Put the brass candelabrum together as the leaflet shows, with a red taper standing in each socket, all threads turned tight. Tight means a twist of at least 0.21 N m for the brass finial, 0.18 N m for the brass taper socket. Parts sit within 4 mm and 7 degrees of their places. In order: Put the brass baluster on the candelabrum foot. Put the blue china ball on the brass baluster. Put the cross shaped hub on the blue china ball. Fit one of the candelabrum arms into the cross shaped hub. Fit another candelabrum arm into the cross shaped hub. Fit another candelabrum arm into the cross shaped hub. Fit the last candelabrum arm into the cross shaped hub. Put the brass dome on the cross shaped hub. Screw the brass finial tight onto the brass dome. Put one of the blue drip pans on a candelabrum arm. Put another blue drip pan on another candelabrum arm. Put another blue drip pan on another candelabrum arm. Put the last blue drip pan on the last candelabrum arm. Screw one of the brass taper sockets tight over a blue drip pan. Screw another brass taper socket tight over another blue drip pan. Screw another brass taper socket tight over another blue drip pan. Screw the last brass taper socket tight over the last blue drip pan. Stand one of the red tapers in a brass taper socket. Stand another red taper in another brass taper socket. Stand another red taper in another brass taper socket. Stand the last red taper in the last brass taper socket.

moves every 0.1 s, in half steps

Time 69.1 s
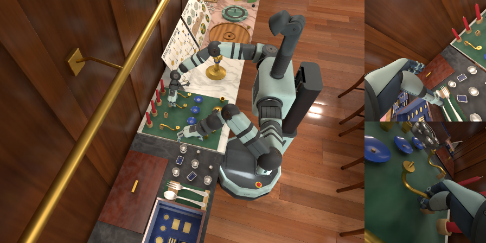C555 R475825505500600499474499403000t513542602i519541604m504532600r491535548e537738542 L500744397501600500599499485081t513510603i518411604m503411605r489410602e573712357

Rr500501499
hold
R502490500m499495497
R502478500
R502462500
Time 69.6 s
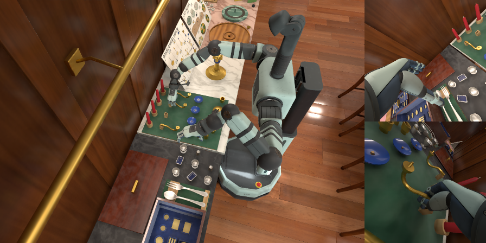C555 R475823505500600499474499403000t513542602i519541604m504532600r491536547e537737542 L500744397501600500599499485081t513510603i518411604m503411605r489410602e573712357

R502448502
R504446502i496485492m499494496
R504454502
R504468502
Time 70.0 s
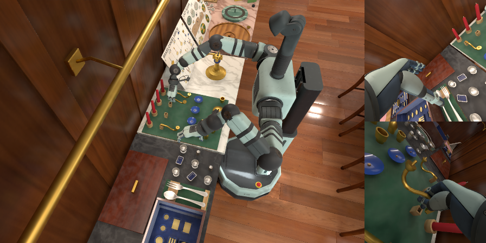C555 R475812505500600500474500403000t512543601i519541604m504532600r491536547e538728543 L500744397501600500599499485081t513510603i518411604m503411605r489410602e573711357

hold
hold
Rt505522486
hold
hold
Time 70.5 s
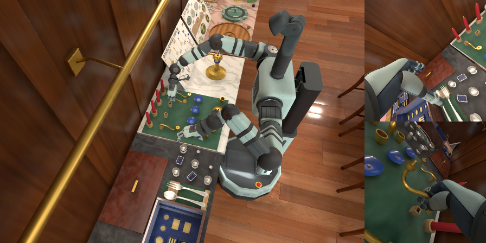C555 R475812505500600500474500403000t512543601i519541604m504532600r491536547e539727543 L500745397501600500599499485081t513510603i518411604m503411605r489410602e573711357

B497503498
B489511494
B481519490
B479522489
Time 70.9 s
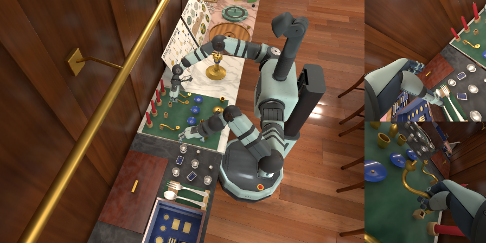C555 R480812502500600499472499404000t512543601i519541604m504531600r491536547e544727539 L503744394501600499599499483081t513510603i518411604m503411605r489410602e575712352

B485516493
Rt504522487
R494506510498500498500i496484491
hold
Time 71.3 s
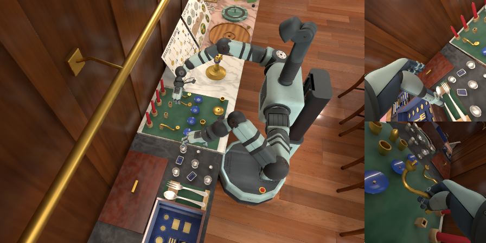C555 R482812500500600499471499404000t512543602i519541604m504531600r491536547e547728536 L504745391501600499598499482081t513510603i518411604m503411605r489410602e577711349

hold
hold
hold
hold
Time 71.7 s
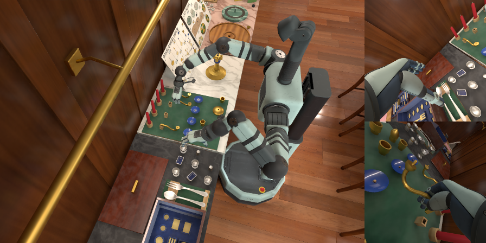C555 R483811499500600500471500404000t512543602i519541604m504531600r491536547e547727536 L505744390501600500598499482081t513510603i518411604m503411605r489410602e577712349

hold
hold
hold
hold
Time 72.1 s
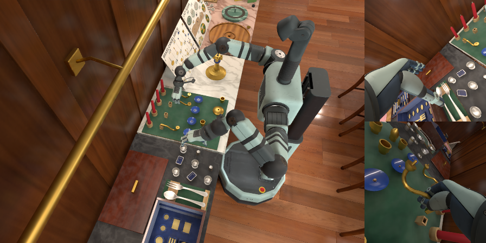C555 R483812500500600499471499404000t512543602i519541604m504531600r491536547e547727536 L505745391501600499598499482081t513510603i518411604m503411605r489410602e577711349

hold
hold
hold
hold
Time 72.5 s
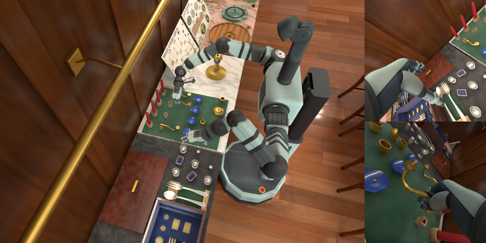C555 R483812500500600499471499404000t512543602i519541604m504531600r491536547e547727536 L505744391501600500598499482081t513510603i518411604m503411605r489410602e577711349

R524484514498480500500
R548466528494456500500
R568450543492436500500t504521487
R582442559492422498500
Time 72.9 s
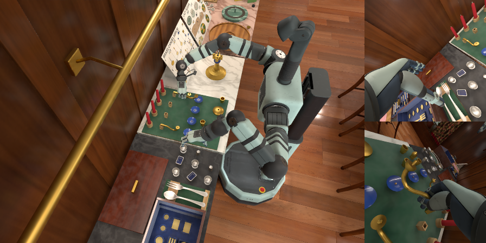C555 R493804507501600495507495400000t512543602i519541604m504531600r491536547e549724540 L505744391501600500598499482081t513510603i518411604m503411605r489410602e577711349

R587436569490418498500
R587436571490420496500
R585438575492424494500
R583438579494428494500
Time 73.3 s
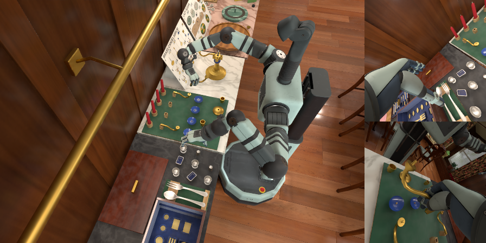C555 R511791523507599491561489421000t512543602i519541604m504531600r491536547e554721549 L505744391501600500598499482081t513510603i518411604m503411605r489410602e577712349

R581440581496432492500
R577442585498438492500
R573444589498448494500e532462526
R573446591498456494500e536442514
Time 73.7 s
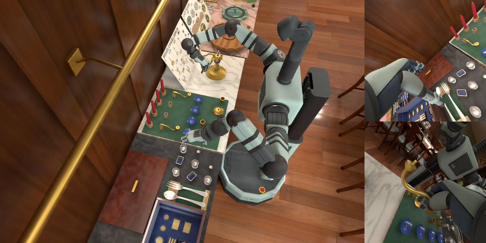C555 R526778542513599493587485454000t512543602i519540604m504531600r491536547e560714556 L505744391501600500598499482081t513510603i518411604m503411605r489410602e577712349

R571450593500468494500e538438508
R567454597500478496500e538444504
R565460604500488498500i495484491e536452502
R561466608t504521488e530464502
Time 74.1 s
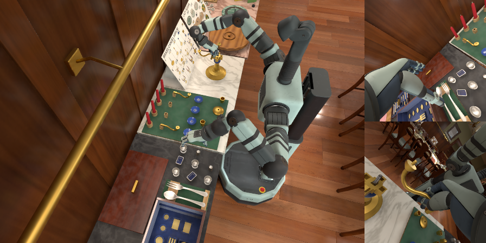C555 R539769564516599495593483466000t512543602i520540604m504531600r491536547e569701558 L505744391501600500598499482081t513510603i518411604m503411605r489410602e577712349

R557476612i495484491e522482508
R553488614i495485492e516508526
R545512614i495486492m499494496e506534538
R539538606e494550536
